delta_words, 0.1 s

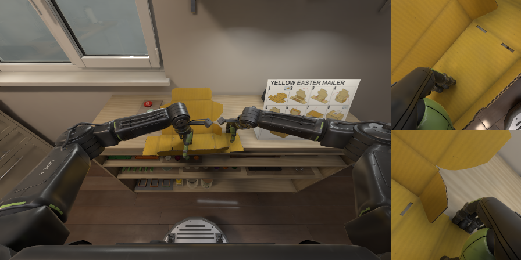R 184 538 432, 1 99 -12, -5 12 99, 55, tips 15 12 124, 21 83 125, 4 82 125, -13 83 122, -27 84 109. L -37 517 342, -6 91 -41, -14 -41 -90, 96, tips 15 11 123, 21 -104 125, 4 -105 125, -12 -105 122, -28 -102 103. Base. Head 0 49. Camera 1407, 0 75 66, 100 0 0

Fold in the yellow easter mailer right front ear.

R right 1 down 1 near 12 cw 2 close 1t500500500i500499500m499500500r500500500l500500500 L left 1 down 6 near 7 tipnear 2t500500501i500498499m500501502r500500500l500499499 B500500500
